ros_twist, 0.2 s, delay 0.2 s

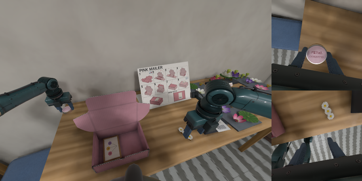R 345 -241 171, 0 1 -100, 26 -97 -1, 60. L 569 426 83, 13 3 -99, 26 -97 1, 54. Base. Camera 116 -1 560, 80 -1 -60, -2 -100 0

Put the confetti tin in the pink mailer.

right_twist: {linear: {x: 0.000, y: 0.000, z: 0.000}, angular: {x: 0.00, y: 0.00, z: 0.00}}
right_gripper: {position: 0.060}
left_twist: {linear: {x: 0.000, y: 0.000, z: 0.000}, angular: {x: 0.00, y: 0.00, z: 0.00}}
left_gripper: {position: 0.044}
cmd_vel: {linear: {x: 0.000, y: 0.000}, angular: {z: 0.00}}
